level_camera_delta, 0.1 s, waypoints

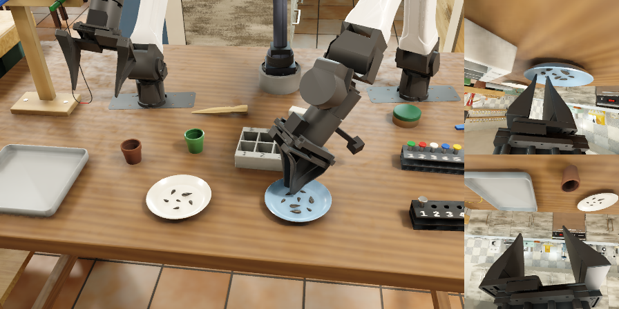R -272 448 799, -19 69 -70, 98 21 -6, 75. L 82 577 654, -60 75 -26, 40 0 -92, 18. Camera 598, -3 61 79, 100 4 0

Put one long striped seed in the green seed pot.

L502504500
